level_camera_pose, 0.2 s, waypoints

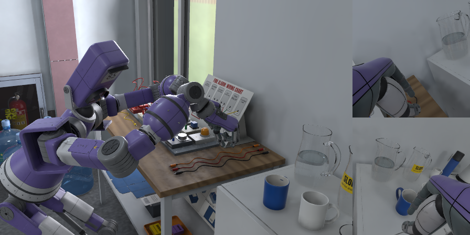R 174 493 1036, 13 98 16, 97 -8 -25, 6, tips 15 32 124, 16 62 126, 6 43 74, -10 40 66. L 167 546 1327, 25 96 -14, -94 20 -28, 6, tips 15 -32 124, 15 -63 126, 6 -44 74, -10 -40 66. Base. Camera 1552, 0 36 93, 100 -1 0
R544623509513598516597492475006t500500500i500500500m500500500r500500500 L542637582525596486406520472006t500500500i500500500m500500500r500500500 B500500500

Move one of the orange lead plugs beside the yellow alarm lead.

R534621504508599489598491482006 L551645593526596509404526493006t499500500i500499500m500500499
